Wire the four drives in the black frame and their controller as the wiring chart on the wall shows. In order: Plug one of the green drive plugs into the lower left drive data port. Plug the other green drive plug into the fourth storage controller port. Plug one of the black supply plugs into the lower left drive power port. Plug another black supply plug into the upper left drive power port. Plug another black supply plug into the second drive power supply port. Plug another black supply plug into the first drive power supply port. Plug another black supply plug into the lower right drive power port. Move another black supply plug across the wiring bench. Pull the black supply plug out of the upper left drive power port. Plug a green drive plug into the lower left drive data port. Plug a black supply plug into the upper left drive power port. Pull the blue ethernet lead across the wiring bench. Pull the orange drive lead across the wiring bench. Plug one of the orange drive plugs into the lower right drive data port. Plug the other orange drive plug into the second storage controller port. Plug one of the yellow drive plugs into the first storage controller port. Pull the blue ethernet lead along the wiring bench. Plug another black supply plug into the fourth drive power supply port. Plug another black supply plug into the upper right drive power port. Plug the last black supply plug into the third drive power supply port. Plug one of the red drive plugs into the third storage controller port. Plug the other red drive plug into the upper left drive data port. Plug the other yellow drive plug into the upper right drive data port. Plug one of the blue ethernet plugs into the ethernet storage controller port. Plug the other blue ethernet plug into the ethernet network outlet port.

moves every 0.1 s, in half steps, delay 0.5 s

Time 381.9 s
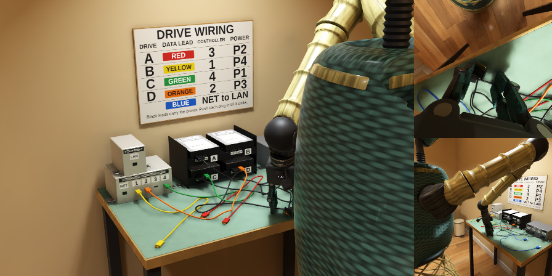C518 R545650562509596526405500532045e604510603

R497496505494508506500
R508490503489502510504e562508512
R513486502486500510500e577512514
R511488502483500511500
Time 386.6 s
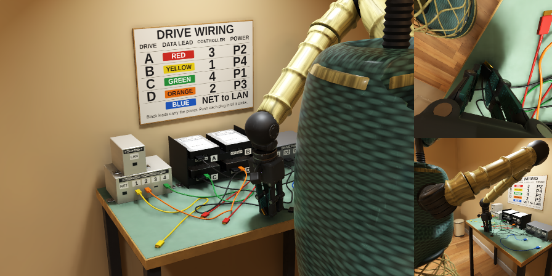C518 R535649558512599510434500575021e604516605

R500498500499500502510
R500494500
R500488500500500500511
R502482504497500505500
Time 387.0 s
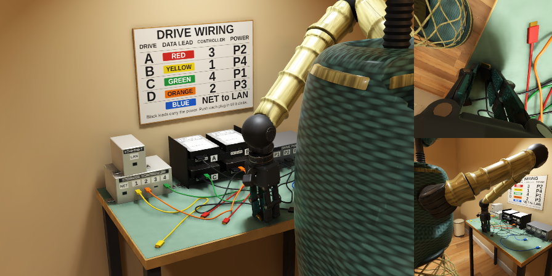C518 R532651555509599507440500580034e602518606

R507480507495500508500
R508486505496500507500
hold
hold
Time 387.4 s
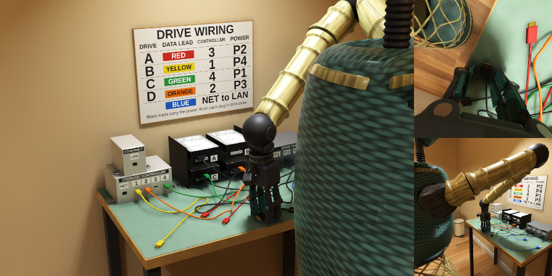C518 R532650555508599506440500580044e603518606

R497500501
hold
hold
hold
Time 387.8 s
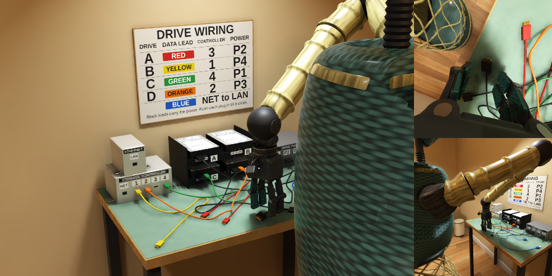C518 R533647556504600503440500580054e610517606

hold
hold
R499500502506488506478e506502502
R501502503511476512500
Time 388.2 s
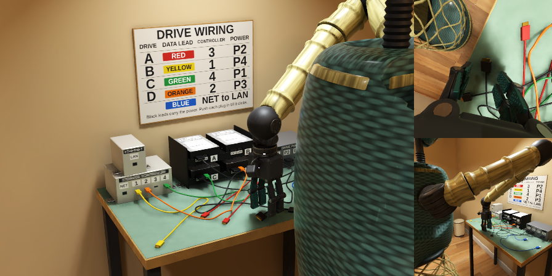C518 R533647556504600503440500580054e611517606

R501502503515472514500
R501502503516472515500
R499502502515472517500
R499502502513474516500e521512504
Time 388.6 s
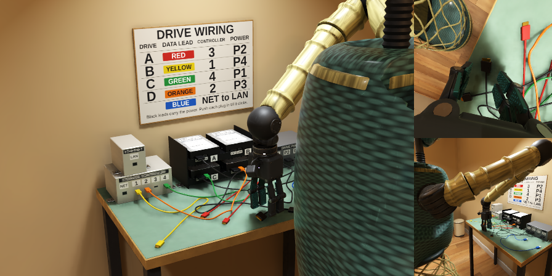C518 R533647556504600503440500580054e611517606

R500508500508484510500
R500516500
R500512500
hold
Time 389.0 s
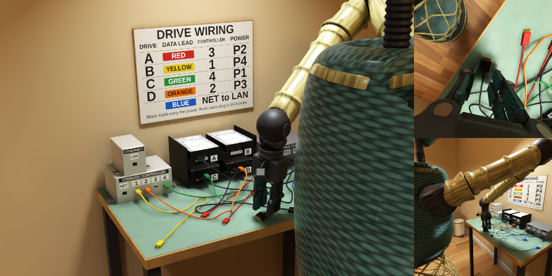C518 R533647557493599513426486566032e612516606

R501500498
R501500498500500500490
hold
hold
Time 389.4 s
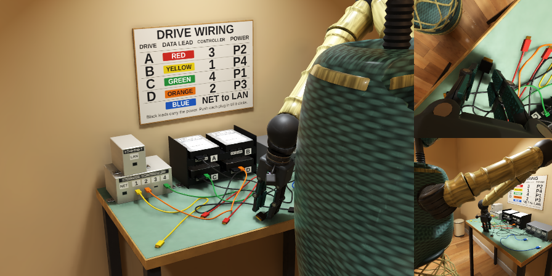C518 R533649558483597518420476555032e615519607

R498500499500500500497
hold
hold
hold
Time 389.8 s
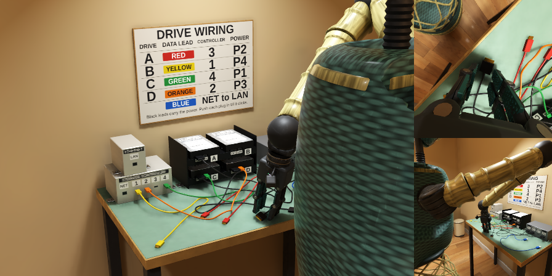C518 R533650557483597518420476555030e615519608

hold
hold
hold
hold
